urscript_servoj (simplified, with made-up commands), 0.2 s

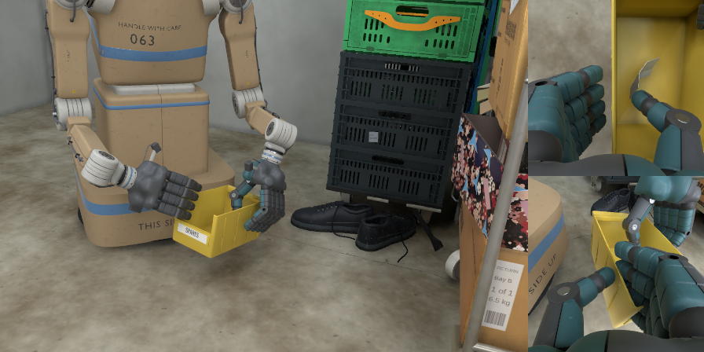R joints 19 4 92 63 -87 -18, 430 4 234, -7 87 -49, 95 20 22, 0, tips 0 -14 179, 43 9 183, 14 9 183, -14 8 183, -43 8 183. L joints 18 13 101 34 -79 37, 504 165 180, 18 -42 -89, -86 -50 6, 41, tips 0 38 181, 43 -29 183, 14 -29 183, -14 -29 183, -43 -29 183. Torso joints 45. Camera 1664 -363 828, -83 41 -37, 42 91 5
right: servoj([0.3241, 0.0657, 1.6113, 1.1009, -1.5125, -0.3213])
right: rq_move(255)
right: set_thumb([0.000, -0.014, 0.179])
right: set_index([0.043, 0.009, 0.183])
right: set_middle([0.014, 0.009, 0.183])
right: set_ring([-0.014, 0.008, 0.183])
right: set_little([-0.043, 0.008, 0.183])
left: servoj([0.3168, 0.2216, 1.7610, 0.6011, -1.3866, 0.6471])
left: rq_move(188)
left: set_thumb([0.000, 0.038, 0.181])
left: set_index([0.043, -0.029, 0.183])
left: set_middle([0.014, -0.029, 0.183])
left: set_ring([-0.014, -0.029, 0.183])
left: set_little([-0.043, -0.029, 0.183])
set_torso([0.045])

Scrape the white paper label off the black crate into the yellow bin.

right: servoj([0.3231, 0.0685, 1.6080, 1.1126, -1.5093, -0.3291])
right: set_thumb([0.000, -0.003, 0.175])
right: set_index([0.043, 0.001, 0.179])
right: set_middle([0.014, -0.006, 0.175])
right: set_ring([-0.014, -0.003, 0.177])
right: set_little([-0.043, -0.002, 0.178])
left: rq_move(195)
left: set_thumb([0.000, 0.037, 0.181])
left: set_index([0.043, -0.025, 0.183])
left: set_middle([0.014, -0.025, 0.183])
left: set_ring([-0.014, -0.025, 0.183])
left: set_little([-0.043, -0.025, 0.183])
